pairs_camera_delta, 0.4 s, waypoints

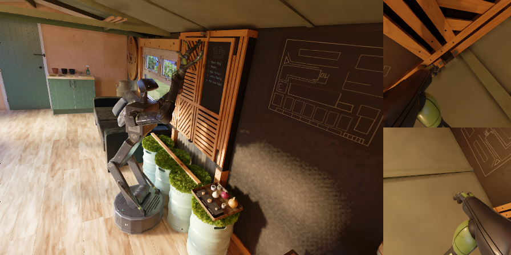R -15 -514 1275, -3 -92 -39, 96 8 -26, 96, tips 15 -36 106, 21 130 107, 4 130 108, -13 131 104, -30 123 86. L -1 -848 1850, -4 -91 -41, -87 23 -43, 96, tips 15 36 106, 21 -130 107, 4 -130 108, -13 -130 104, -31 -125 83. Base. Camera 1761, 11 -92 -37

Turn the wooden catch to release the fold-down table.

R: position x=+1 y=+1 z=-1 thumb thumb_x=+1 thumb_y=+0 thumb_z=+0 index index_x=+0 index_y=+0 index_z=+0 middle middle_x=+0 middle_y=+0 middle_z=+0 ring ring_x=+0 ring_y=+0 ring_z=+0 little little_x=+0 little_y=+1 little_z=-1 | L: position x=+49 y=-18 z=+15 rotation rx=-0.1 ry=+0.0 rz=+0.1 thumb thumb_x=+0 thumb_y=+0 thumb_z=+1 index index_x=+0 index_y=+0 index_z=+0 middle middle_x=+0 middle_y=+0 middle_z=+0 ring ring_x=+0 ring_y=+0 ring_z=+0 | base forward=+0 left=+0 turn_left=+0.0
